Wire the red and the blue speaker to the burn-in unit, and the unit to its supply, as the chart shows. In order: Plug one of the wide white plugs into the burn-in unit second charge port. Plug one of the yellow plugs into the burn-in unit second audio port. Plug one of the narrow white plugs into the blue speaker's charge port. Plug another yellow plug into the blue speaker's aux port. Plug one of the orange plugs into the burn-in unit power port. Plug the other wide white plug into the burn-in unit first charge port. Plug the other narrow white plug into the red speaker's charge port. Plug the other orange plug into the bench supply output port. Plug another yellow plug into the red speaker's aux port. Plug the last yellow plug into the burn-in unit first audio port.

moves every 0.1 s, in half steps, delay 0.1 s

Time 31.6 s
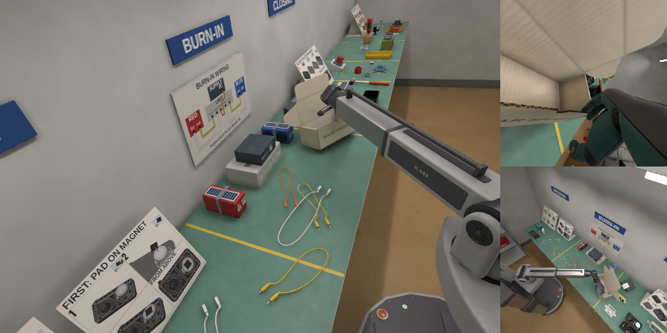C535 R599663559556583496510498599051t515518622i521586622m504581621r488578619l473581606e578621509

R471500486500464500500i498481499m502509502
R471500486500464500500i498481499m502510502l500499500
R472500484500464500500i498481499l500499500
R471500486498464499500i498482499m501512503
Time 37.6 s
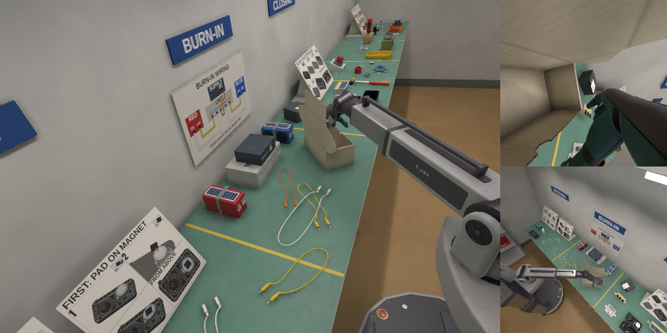C535 R583661553544582537442495581065t515490622i515603618m506537587r491531579l482532570e586619490

hold
R498498499
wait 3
Ri500498501
Ri501498501m499503506r500500502
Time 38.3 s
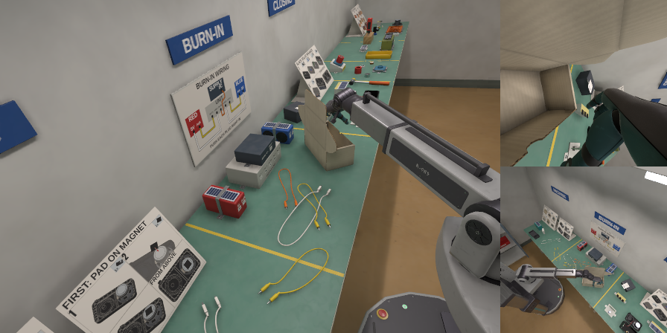C535 R584659553544582537442495581065t515490622i515603618m506537587r491531579l482532570e586618490

Ri503499501m498513521r499505517l500501506
Ri505502500m498540534r496530539l496516527
Ri505502500m498559529r497558539l490544534
Rm500553514r498560523l490559522
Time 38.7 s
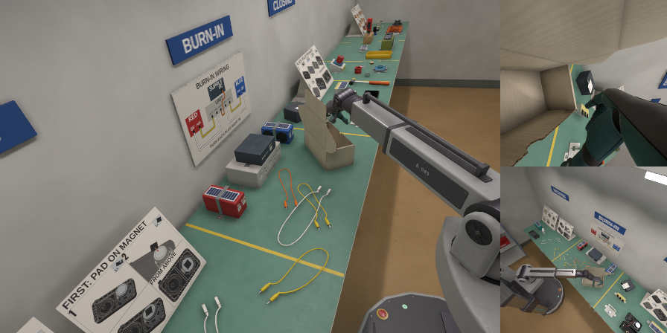C535 R584659553544582537442495581084t515490622i520603619m504573621r488559617l478548597e586618490

Rl492551503
Rm500513499r500518498l498529493
Rr500511497l501513494
R497500497500496500500t500503500i500498501m500497500r500505498l502496502
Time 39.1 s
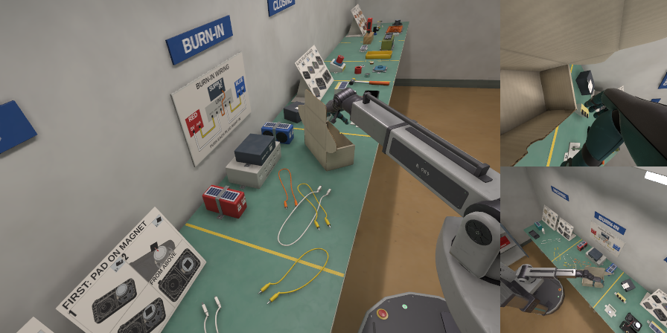C535 R584659553544582537442495581093t515490622i521604619m504604623r488599621l471599600e586618490

R499498491500486500500t500506500i500495502m500492500r500498498l501491504
R501498485501474498500t500509500i500492502m500490500r500492499
R502498482499464497500t500510500i500491503m500489500r500490500l500493503
R505496480499456497500t500511500i500491502m500489500r500490500l500493502
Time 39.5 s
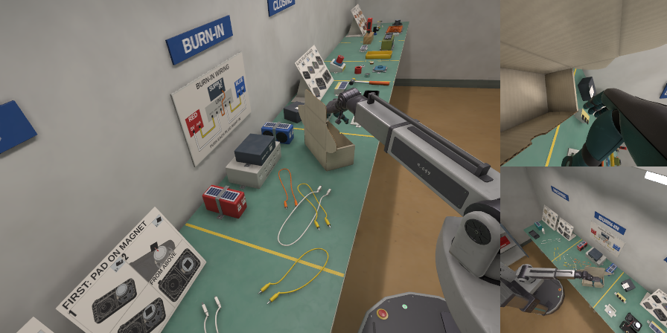C535 R584659551538582544428496569081t515499622i521596621m504595623r488595619l472590604e592618487

R506496481499448497500t500511500i500493502m500489500r500490500l500493502
R505496480498442499500t500511500i500492501m500489500r500489500l501492502
R505496480498442499500t500509500i500491501m500494500r500489500
R506496481498442499500t500507500i500490500m500495500r500495500l500499500
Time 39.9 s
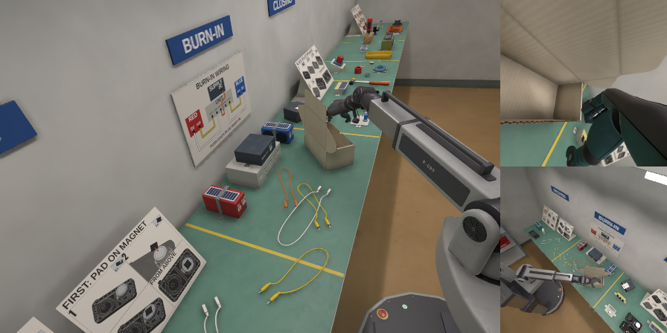C535 R584658547519582555406498535057t515512622i521585623m504582623r488582620l473581606e605617487

R506498483498442499500t500506500i500497500m500496500r500496500l500500501
R506498483499440497500t500499500i500499500l500499500
R506498483499440497500t500499500i500497500l500501500
R506500483498444499500t500501500i500498500l500499500
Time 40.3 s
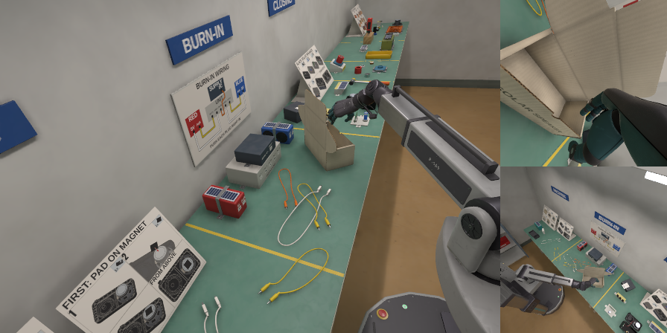C535 R585658543495582558400499492050t515515622i521580623m504578623r488578620l472581606e616616494

R505502485498448499500
R503506486497456497500t500502500i500502500
R502510488497466497500t500507499i500498500m500498499
R501512492498478499500t500501500i499500500m500500499
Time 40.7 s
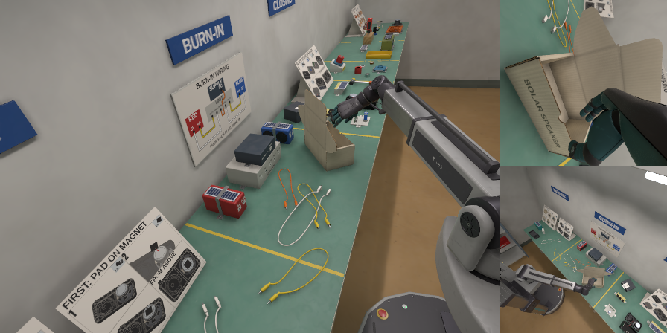C535 R586659540478582552408500461045t515518622i521579623m504577623r488578620l472580606e621617502

Rt500501500i500501500
R499502497t500498500i500499499m500501500
Ri500499500
hold
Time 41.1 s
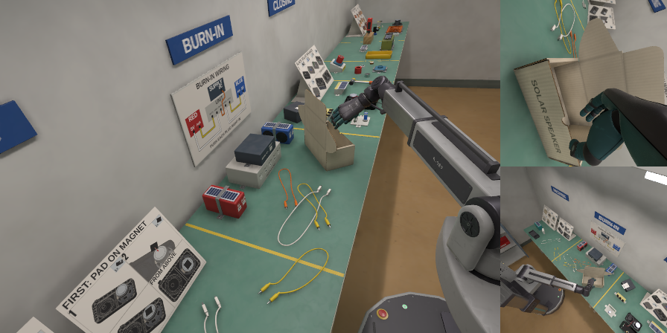C535 R586660539475582551410500457044t515519622i521578623m504577622r488578620l472580606e621618503

Rt500499500
hold
R498512499
R498532499500498500500
R498544499
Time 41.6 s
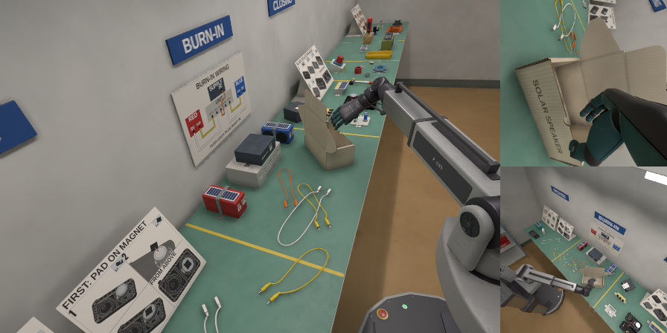C535 R586662539475582551410500457045t515518622i521578623m504578622r488578620l472580606e621619503

R498548499
R498550499
R498550499i500497500r500499500l500493501
R498544499t500504500i500494500m500497500r500495500l500490501
